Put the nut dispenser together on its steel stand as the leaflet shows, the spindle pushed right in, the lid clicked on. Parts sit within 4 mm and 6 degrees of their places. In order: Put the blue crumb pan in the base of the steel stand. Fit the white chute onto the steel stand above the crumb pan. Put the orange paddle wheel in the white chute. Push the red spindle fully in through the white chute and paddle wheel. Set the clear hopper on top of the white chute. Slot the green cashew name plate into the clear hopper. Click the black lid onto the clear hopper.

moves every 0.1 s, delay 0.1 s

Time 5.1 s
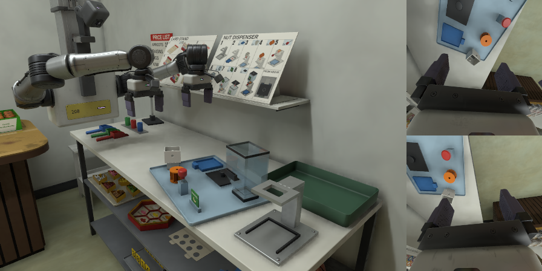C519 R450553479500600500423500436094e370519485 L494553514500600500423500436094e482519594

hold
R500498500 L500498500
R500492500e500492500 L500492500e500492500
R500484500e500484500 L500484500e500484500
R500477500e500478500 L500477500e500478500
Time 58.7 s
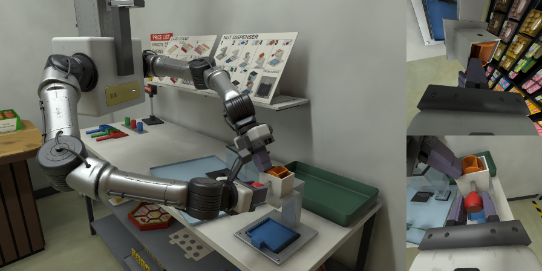C519 R534587408575525561563500422033e420562398 L541578420537581455552442438000e500524517

R514501515
R513501515
R511500513
R508500510
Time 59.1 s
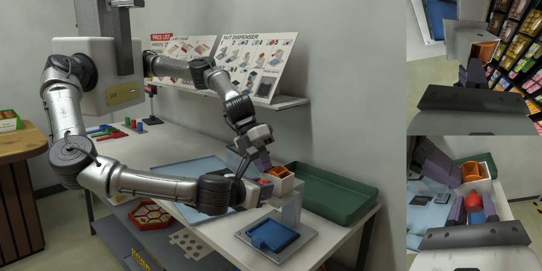C519 R539587412575526561563500423033e425563400 L541578420537581455552442438000e500524517

hold
hold
R503501506
R502501504
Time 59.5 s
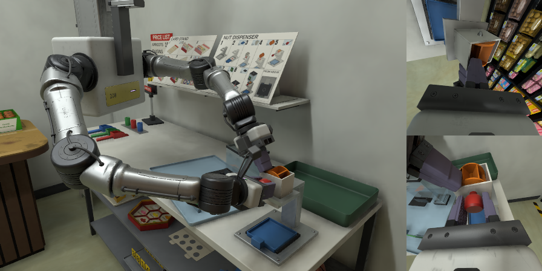C519 R540587412575526561563500423033e426563400 L541578420537581455552442438000e500524517

R500501503 L499506501
R499501501500500500510 L499501501
L499492501
R498501500 L499481502
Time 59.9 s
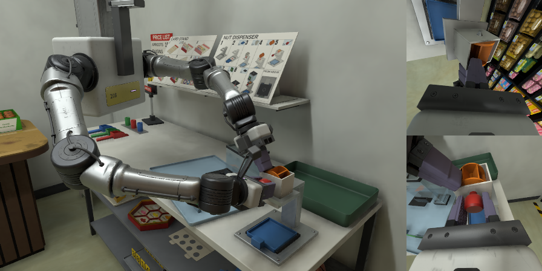C519 R540587412575526561563500423033e426563400 L541578420537582456553442437000e500524517

R494501496 L499470506501501500500
R488500489500500501500e489495492 L499465511503503499540
R477499484499500503500e478491486 L495461519505505499540
R467498483497500505479e469487481 L492458526507507500540
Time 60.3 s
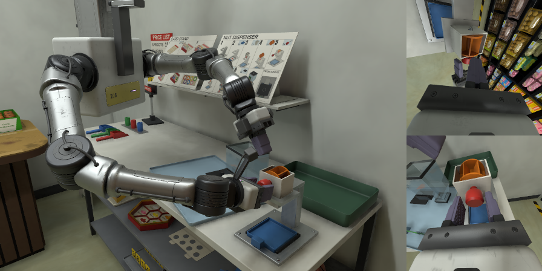C519 R536587410575527561563501423043e423562399 L540565424537583457550444434000e503516521

R466496494494501509500 L491457532508508500540
R472493510492502512500 L490459536509508500540
R483489527491502514500 L491460539509508500540e510461533
R493488539490502516500 L491461540509508500540e508465533
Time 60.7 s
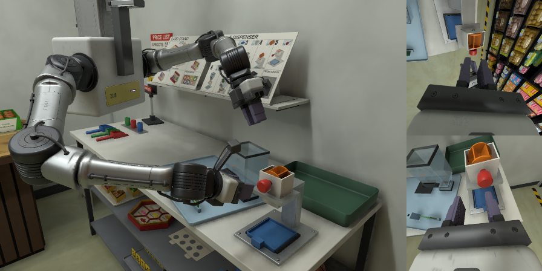C519 R523584410571543556561502421040e410554390 L536547437533587463542452423022e510500533

R501488546490502516500 L491462541509508500540e506468533
R505489547490503516500 L490462541510509500540
R507491548490503516500 L490463542510509500540
R508492547490503516500 L490463542509508500540
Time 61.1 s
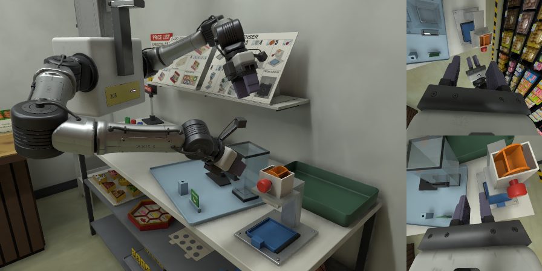C519 R523579429560565546558504418022e415538387 L532531455529591471531462413058e513485548

R509494548490503516500 L490464542509508500500
R508495548490503516500e547475521 L489463542509508500500
R508496549490503517500e548478526 L489463543509508500500
R508497548490503516500e548481531 L489463542509508500500
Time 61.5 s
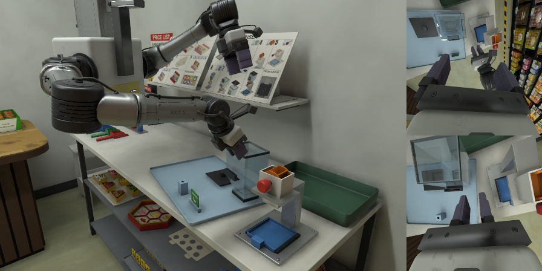C519 R527577449545584532553504416022e433528393 L527515472527594479520473406093e512475562

R507500549490503516500 L489463542509509500500
R507502549490503516500 L489463541510509500500
R506504549490503516500 L488462541510508500500
R505505548490503516500 L488461540509508500500
